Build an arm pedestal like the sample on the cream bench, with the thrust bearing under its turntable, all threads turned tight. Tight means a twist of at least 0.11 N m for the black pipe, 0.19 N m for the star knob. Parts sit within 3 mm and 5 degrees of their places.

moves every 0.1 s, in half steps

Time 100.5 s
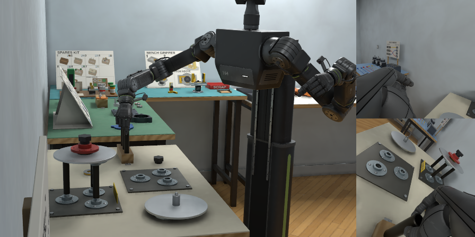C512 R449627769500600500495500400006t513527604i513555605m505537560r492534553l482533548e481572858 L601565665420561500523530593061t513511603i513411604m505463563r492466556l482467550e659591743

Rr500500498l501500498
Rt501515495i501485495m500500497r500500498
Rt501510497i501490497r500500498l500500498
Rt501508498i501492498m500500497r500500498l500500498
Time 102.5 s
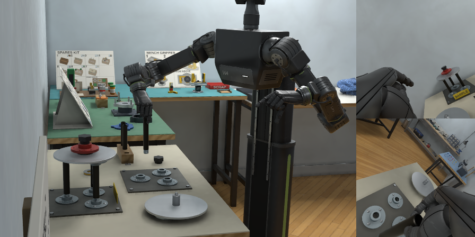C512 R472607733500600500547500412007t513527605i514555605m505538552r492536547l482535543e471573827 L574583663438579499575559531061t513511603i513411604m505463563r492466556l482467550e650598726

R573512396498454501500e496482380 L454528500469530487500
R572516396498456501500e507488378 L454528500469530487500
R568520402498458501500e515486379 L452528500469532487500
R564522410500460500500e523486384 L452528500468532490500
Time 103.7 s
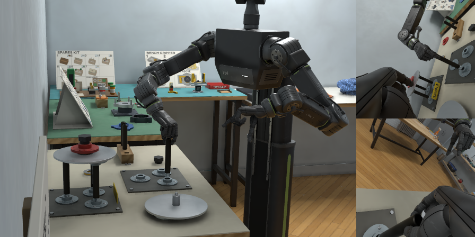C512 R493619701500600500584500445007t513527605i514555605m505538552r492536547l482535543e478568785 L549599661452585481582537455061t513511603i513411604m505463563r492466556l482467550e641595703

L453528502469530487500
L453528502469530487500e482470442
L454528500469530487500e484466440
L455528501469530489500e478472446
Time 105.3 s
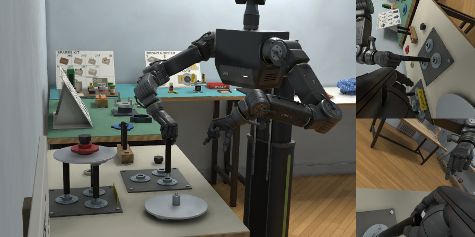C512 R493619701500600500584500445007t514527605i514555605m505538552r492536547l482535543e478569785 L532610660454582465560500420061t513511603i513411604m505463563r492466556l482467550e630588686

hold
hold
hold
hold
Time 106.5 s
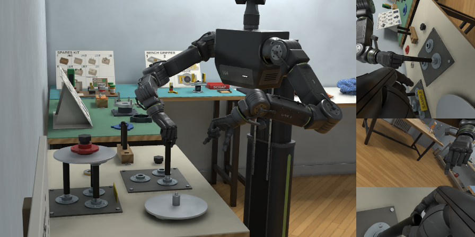C512 R493621702499600500575501434007t515526605i514554605m505538552r492536547l482535543e478570787 L532610660454582465560500420061t513511603i513411604m505463563r492466556l482467550e630588686

R501502502500616500500
R502500504497620499500
R503500501495586498500 L499498503
R503500501495546498500
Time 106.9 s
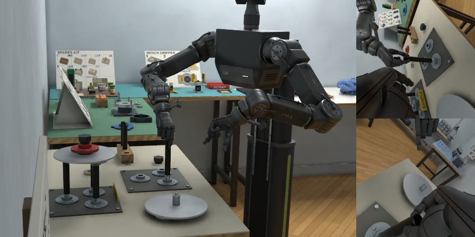C512 R493621702500600500524500403007t514526605i514554605m505538552r492536547l482535543e474571796 L532610661454582465560500420061t513511603i513411604m505463563r492466556l482467550e630589686

hold
hold
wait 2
Rt500504499i500496499m500500501r500500501l500500501
Rt500496500i500504500m500500502
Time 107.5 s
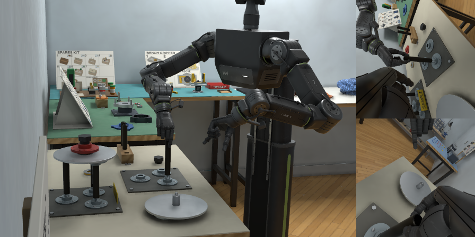C512 R493621702500600499521500402007t514526605i514554605m505538552r492536547l482535543e474572797 L532610661454582465560500420061t513511603i513411604m505463563r492466556l482467550e630588686

Rt499496500i502505500r500499502l500499502
Rt495498500i506503500m500500502r500499502
Rt490502500i510499500m500500502
R500498504t488505500i511495500r500500501l501500501
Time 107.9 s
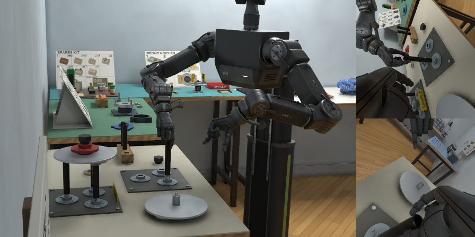C512 R493621701500600500521500402013t509522605i520558605m505538555r492535549l481534545e474572797 L532610660454582465560500420061t513511603i513411604m505463563r492466556l482467550e630588686

Rt492507500i507494500r500500501
Rt499508499i501492499m500500501r500500501
Rt506510499i495490498r500500501l500500501
Rt509512498i494489497
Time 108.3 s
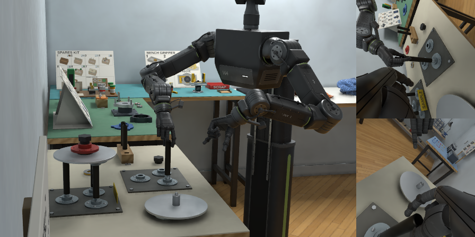C512 R493621702500600500521500402002t502529605i525548605m505538556r492535551l482534546e474572798 L532610661454582465560500420061t513511603i513411604m505463563r492466556l482467550e630588686

Rt509508499i495493498m500500501r500500501
Rt509508499i495494498
Rt510508499
Rt510509498i495494497
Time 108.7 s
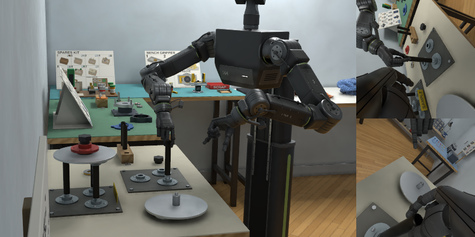C512 R493621702500600499521499402003t504528606i522549605m505538557r492535551l482534546e474572798 L532610661454582465560500420061t513511603i513411604m505463563r492466556l482467550e630588686

Rt511509497i495494497
Rt511510497i495493497l500500501
Rt510511497i495492497
Rt509512497
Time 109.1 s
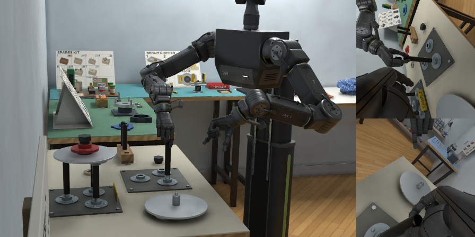C512 R493621701500600499521500402008t511525606i517553605m505538557r492535552l482534547e474572798 L532610660454582465560500420061t513511603i513411604m505463563r492466556l482467550e630588686

Ri498490497
Rt504501499i498501500
Rt503498499i498504500
Rt502497499i499504500
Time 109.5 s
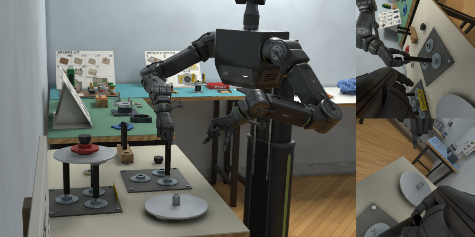C512 R493621701500600499521499402010t516524605i513556606m505538557r492535552l482534547e474572798 L532610660454582465560500420061t513511603i513411604m505463563r492466556l482467550e630588686

Rt497498500i503503500
Rt490500500i509500500
Rt486504500i513496500
Rt487506500i511494500
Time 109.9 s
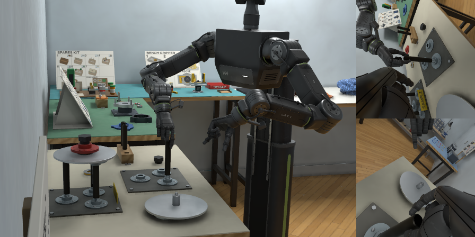C512 R493621701500600499521500402011t507523605i522557606m505538557r492535552l482534547e474572798 L532610660454582465560500420061t513511603i513411604m505463563r492466556l482467550e630588686

Rt495507500i505493499
Rt503510499i498491498
Rt508511498i494489497
Rt510508499i494492498
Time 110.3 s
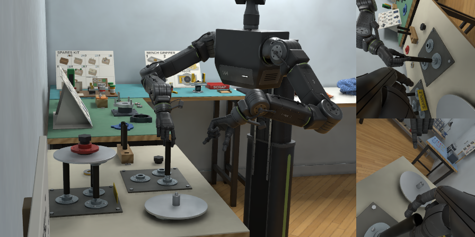C512 R493621702500600499521500402001t503529605i525548605m505538557r492535552l482534547e474572798 L532610661454582465560500420061t513511603i513411604m505463563r492466556l482467550e630588686

Ri495494498m500500501
Rt509508499
Rt510509498i496494497
Rt510509497i495494497
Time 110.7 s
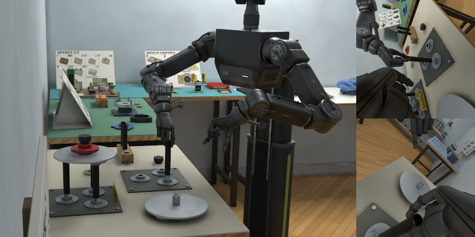C512 R493621702500600499521499402004t505527606i522549605m505538558r492535552l482534547e474572798 L532610660454582465560500420061t513511603i513411604m505463563r492466556l482467550e630588686

Rt511510497i494494497
Rt510511497i494492497
Rt509512497
Rt508513496i498490497
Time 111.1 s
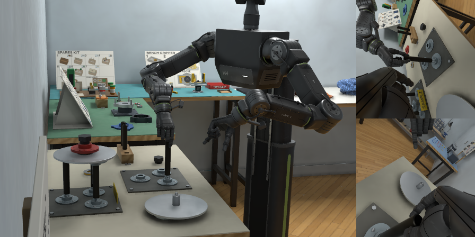C512 R493621701500600499521500402008t512525606i515553605m505538558r492535552l482534547e474572798 L532610660454582465560500420061t513511603i513411604m505463563r492466556l482467550e630588686

Rt504502499i497501500
Rt503499499i498503500
Rt502497500i499504500
Rt499497500i501503500
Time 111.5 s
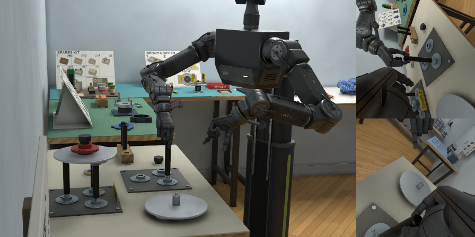C512 R493621701500600499521499402011t517524605i513556605m505538558r492535552l482534547e474572798 L532610660454582465560500420061t513511603i513411604m505463563r492466556l482467550e630588686

Rt492499500i506502500
Rt487502500i512498500
Rt486506500i513495500
Rt492507500i508493500
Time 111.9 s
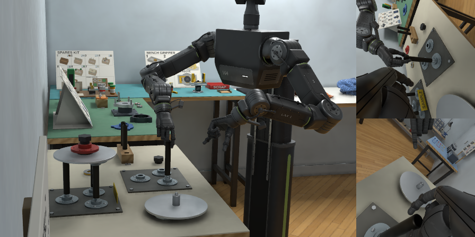C512 R493621701500600499521500402010t504524606i524556606m505538558r492535552l482534547e474572798 L532610660454582465560500420061t513511603i513411604m505463563r492466556l482467550e630588686

Rt500509499i500492499
Rt507511499i495490498
R501500502t509512498i494490497
Rt509507499i495493498
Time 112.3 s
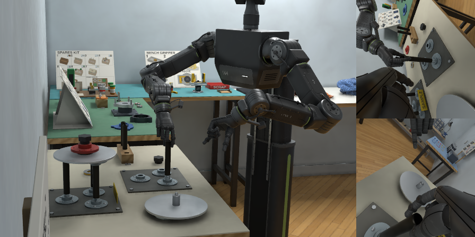C512 R493621702500600499521499402001t503530605i525549605m505538558r492535552l482534547e474572798 L532610661454582465560500420061t513511603i513411604m505463563r492466556l482467550e630588686

Rt509507499
Rt510508498i495494497
Rt511509498i495494497
Rt511509497i494493496
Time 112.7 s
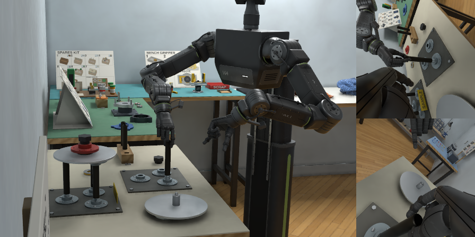C512 R493621701500600499521499402005t505527605i521551605m505538558r492535552l482534547e474572798 L532610660454582465560500420061t513511603i513411604m505463563r492466556l482467550e630588686

Rt511510497i495492497
Rt510512497i495491497
Rt509513496
hold
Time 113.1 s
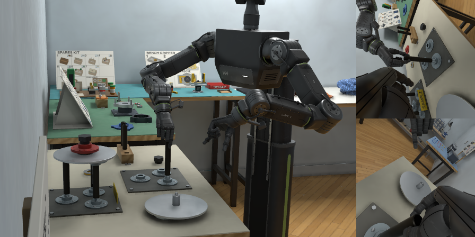C512 R493621701500600499521500402008t513525606i514553605m505538558r492535552l482534547e474572797 L532610660454582465560500420061t513511603i513411604m505463563r492466556l482467550e630588686

Rt503500499i498502500
Rt502497500i499504500
Ri499504500
Rt495498500i504503500
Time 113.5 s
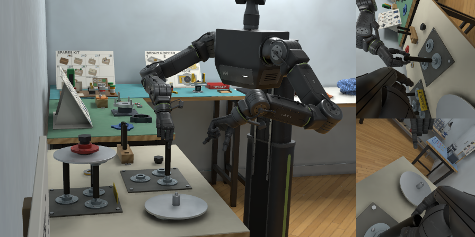C512 R493621701500600499521500402012t517523605i512557605m505538558r492535552l482534547e474572797 L532610660454582465560500420061t513511603i513411604m505463563r492466556l482467550e630588686

Rt489501500i510500500
Rt485504500i513496500
Rt489507500i510493500
Rt497508499i504492499
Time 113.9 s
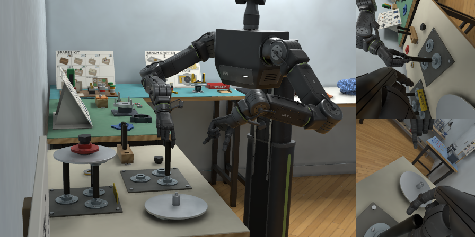C512 R493621701500600499521500402008t502525606i526554606m505538558r492535552l482534547e474572797 L532610660454582465560500420061t513511603i513411604m505463563r492466556l482467550e630588686

Rt505510499i497491498
Rt509512498i494490497
Rt510508499i495493498
hold
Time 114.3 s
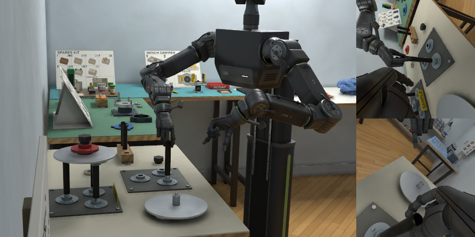C512 R493621702500600499521499402001t503529605i524549605m505538558r492535552l482534547e474572798 L532610661454582465560500420061t513511603i513411604m505463563r492466556l482467550e630588686

Rt509508499i495494498
Rt510508498i495494497
Rt510509497i494494497
Rt511510497i495493497
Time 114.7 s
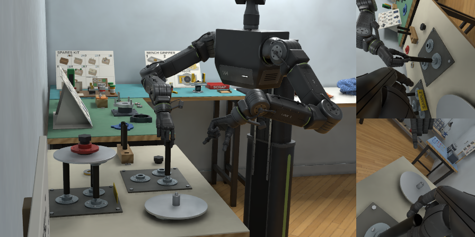C512 R493621702500600499521499402006t507526606i520551605m505538558r492535552l482534547e474572798 L532610661454582465560500420061t513511603i513411604m505463563r492466556l482467550e630588686

Rt510511497i495492497
Rt509512496i496491497
Rt507513496
Rt503501499i497501500
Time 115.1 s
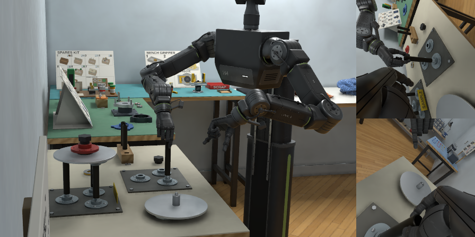C512 R493621701500600499521500402008t515525605i514553605m505538558r492535552l482534547e474572797 L532610660454582465560500420061t513511603i513411604m505463563r492466556l482467550e630588686

Rt502498500i498504500
Rt501497500i499505500
Rt498498500i502503500
Rt491499500i508501500
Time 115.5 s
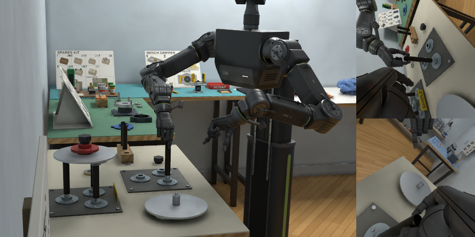C512 R493621701500600499521499402013t516523605i513558605m505538558r492535552l482534547e474572797 L532610660454582465560500420061t513511603i513411604m505463563r492466556l482467550e630588686

Rt486503500i512497500
Rt486506500i512494500
Rt493508499i506493499
Rt502509499i499492498
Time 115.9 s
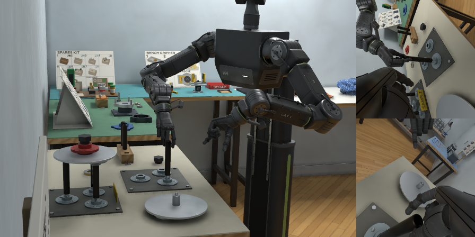C512 R493621701500600499521500402006t500527605i527553605m505538558r492535552l482534547e474572797 L532610660454582465560500420061t513511603i513411604m505463563r492466556l482467550e630588686

Rt508511499i495490498
Rt509511499i494490498
Rt510507499i496493498
Ri495494498
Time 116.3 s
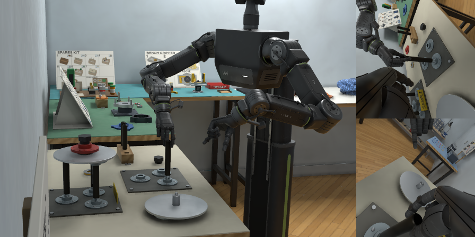C512 R493621702500600499521499402001t503529605i524549605m505538558r492535552l482534547e474572798 L532610661454582465560500420061t513511603i513411604m505463563r492466556l482467550e630588686

Rt511508498i495494497
Ri495493497
Rt511510497i495493496
Rt511510497i495492497
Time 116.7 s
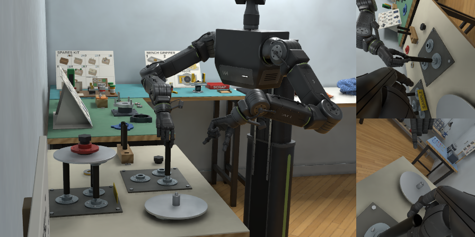C512 R493621701500600499521499402006t506526605i520552605m505538558r492535552l482534547e474572798 L532610660454582465560500420061t513511603i513411604m505463563r492466556l482467550e630588686

Rt511511497i495491497
hold
Rt507513496
Rt504500499i498502500
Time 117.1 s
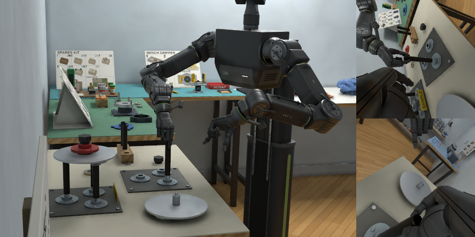C512 R493621701500600499521500402008t514525606i514554606m505538558r492535552l482534547e474572797 L532610660454582465560500420061t513511603i513411604m505463563r492466556l482467550e630588686

Rt503497499i498505500
Rt500497500i499504500
Rt494498500i505502500
Rt488501500i511499500
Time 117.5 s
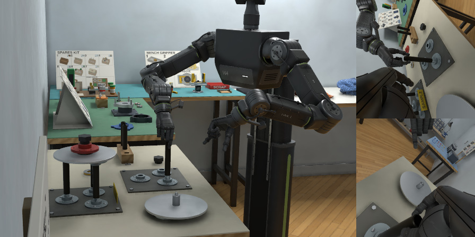C512 R493621701500600499521500402013t514522605i514558606m505538558r492535552l482534547e474572797 L532610660454582465560500420061t513511603i513411604m505463563r492466556l482467550e630588686

Rt486505500i514495500
Rt490507500i509494500
Rt498509500i502492499
Rt506511499i496490498
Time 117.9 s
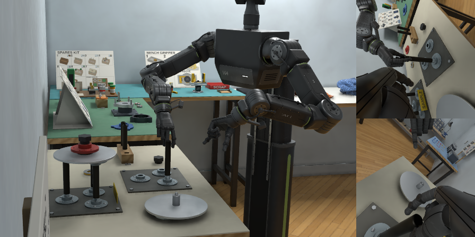C512 R493621701500600500521500402005t501527605i527551606m505538558r492535552l482534547e474572797 L532610660454582465560500420061t513511603i513411604m505463563r492466556l482467550e630588686

Rt509512498i494489497
Rt510508499i495493498
hold
Rt510508498i495494497
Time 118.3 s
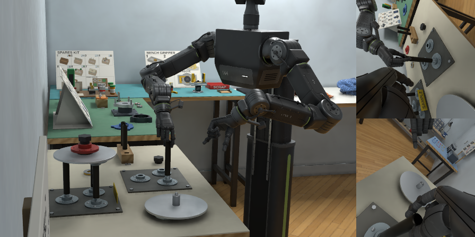C512 R493621702500600499521499402003t504528606i524549605m505538558r492535552l482534547e474572798 L532610661454582465560500420061t513511603i513411604m505463563r492466556l482467550e630588686

Rt510509498i495494497
Rt510509497i494494497
Rt510510497i494493497
Rt510511497i495492497
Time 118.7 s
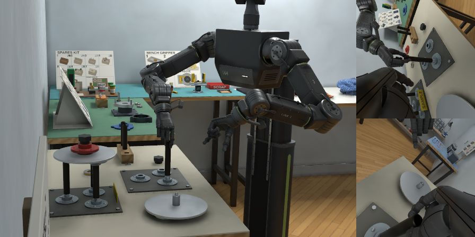C512 R493621701500600499521500402007t509525606i518552605m505538558r492535552l482534547e474572797 L532610660454582465560500420061t513511603i513411604m505463563r492466556l482467550e630588686

Rt509512497i496490497
hold
Rt504501499i499501500
Rt503498499i500504500
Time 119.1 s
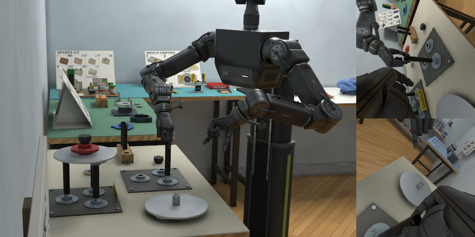C512 R493621701500600499521499402009t515524606i513554606m505538558r492535552l482534547e474572797 L532610660454582465560500420061t513511603i513411604m505463563r492466556l482467550e630588686

Rt502497499i500504499
R502500504t497498500i503503500
Rt490500500i509500500
Rt486504500i513496500
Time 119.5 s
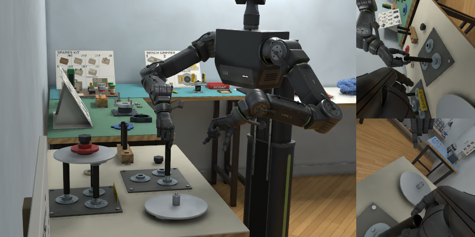C512 R493621701500600499521500402013t512522605i517558605m505538558r492535552l482534547e474572798 L532610660454582465560500420061t513511603i513411604m505463563r492466556l482467550e630588686

Rt487506500i511494500
Rt495508500i504493500
Rt503510499i497491498
Rt508512499i494489497
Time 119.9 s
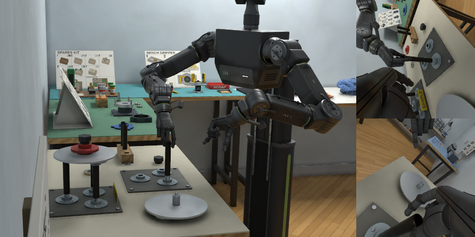C512 R493621702500600500521500402003t502528605i525549605m505538558r492535552l482534547e474572798 L532610660454582465560500420061t513511603i513411604m505463563r492466556l482467550e630588686

R501498502t510509499i495493498
hold
Rt510507499i496494498
Rt510508498i495493497
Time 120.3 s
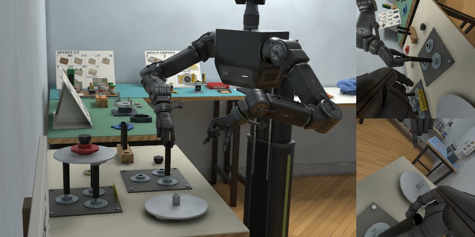C512 R493621702500600499521499402003t505528606i523549605m505538558r492535552l482534547e474572798 L532610661454582465560500420061t513511603i513411604m505463563r492466556l482467550e630588686

Rt510509497i494493497
Rt510510497i494493497
Rt510511497i495492497
Ri496491497
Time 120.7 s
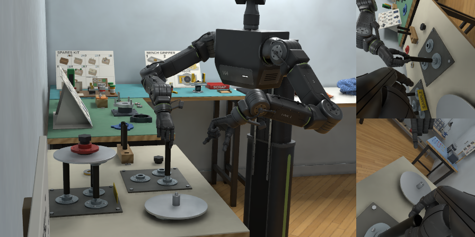C512 R493621701500600499521499402008t510525606i517553606m505538558r492535552l482534547e474572798 L532610660454582465560500420061t513511603i513411604m505463563r492466556l482467550e630588686

Rt508513496
Rt504502499i498501500
Rt503499499i499503500
Rt502497499i499504499
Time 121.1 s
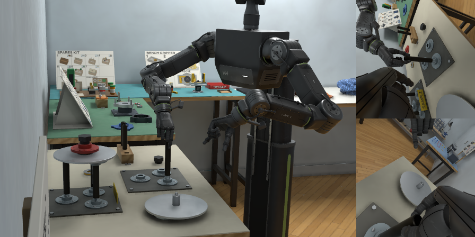C512 R493621701500600499521500402010t516524605i513555606m505538558r492535552l482534547e474572798 L532610660454582465560500420061t513511603i513411604m505463563r492466556l482467550e630588686

Rt498497499i500503499
Rt492498500i506502500
Rt487502500i512498500
Rt486506500i513495500
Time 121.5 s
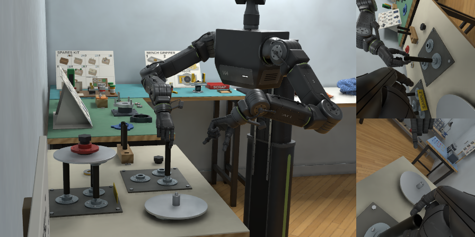C512 R493621701500600499521500402013t509522605i519558605m505538558r492535552l482534547e474572798 L532610660454582465560500420061t513511603i513411604m505463563r492466556l482467550e630588686

Rt492507500i508493500
Rt500509500i500492499
Rt507511499i495490498
Rt509512498i494490497
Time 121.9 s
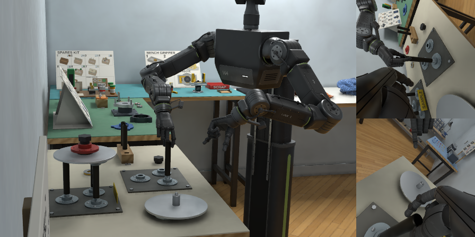C512 R493621702500600500521500402002t502529605i525549605m505538558r492535552l482534547e474572798 L532610661454582465560500420061t513511603i513411604m505463563r492466556l482467550e630588686

Rt509508499i495493498
Rt509506499
Ri495494498
Rt509507498i495493497
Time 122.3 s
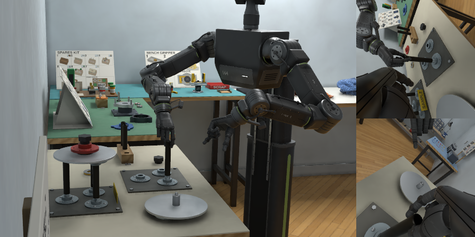C512 R493621702500600499521499402002t506529605i522550605m505538558r492535552l482534547e474572798 L532610660454582465560500420061t513511603i513411604m505463563r492466556l482467550e630588686

Rt510508497i495493497
Ri495493497
Rt509511497i495492497
Rt508512497i496491497
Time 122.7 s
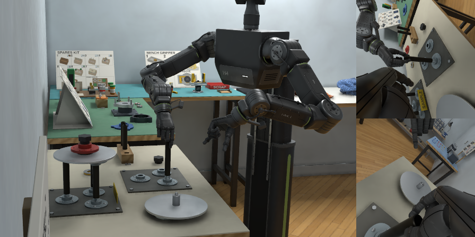C512 R493621701500600499521499402007t512526606i516553606m505538558r492535552l482534547e474572797 L532610660454582465560500420061t513511603i513411604m505463563r492466556l482467550e630588686

hold
Rt502500499i498502500
Rt501497499i499505500
Rt499496500
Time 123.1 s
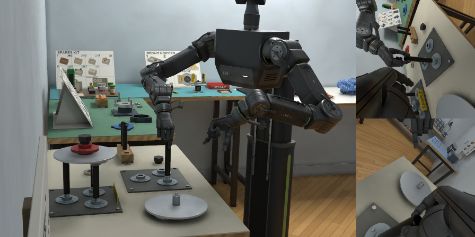C512 R493621701500600499521500402010t517524605i513556606m505538558r492535552l482534547e474572798 L532610660454582465560500420061t513511603i513411604m505463563r492466556l482467550e630588686

Rt495497500i504503500
Rt489501500i510499500
Rt486505500i513495500
Rt489507500i510493500
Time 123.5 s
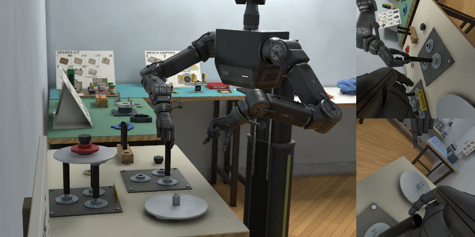C512 R493621701500600499521500402011t506524605i523556606m505538558r492535552l482534547e474572798 L532610660454582465560500420061t513511603i513411604m505463563r492466556l482467550e630588686

Rt496508500i503493499
Rt504510499i497491498
Rt509512498i494490497
Rt510508499
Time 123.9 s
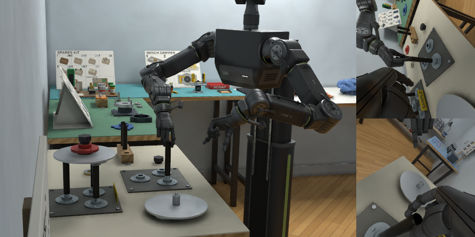C512 R493621702500600499521499402001t503530605i525549605m505538558r492535552l482534547e474572798 L532610661454582465560500420061t513511603i513411604m505463563r492466556l482467550e630588686

hold
Rt509507499i495494498
Rt509508498i494494497
Rt510509497i494494497
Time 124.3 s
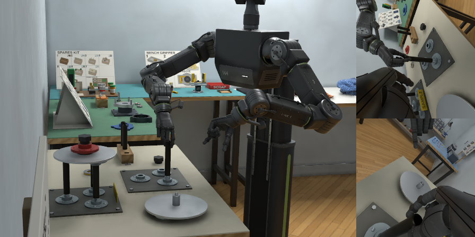C512 R493621702500600499521499402004t505527606i522550605m505538558r492535552l482534547e474572798 L532610660454582465560500420061t513511603i513411604m505463563r492466556l482467550e630588686

R501500502t511510497i495493497
Ri495492497
Rt509512496i496491497
hold
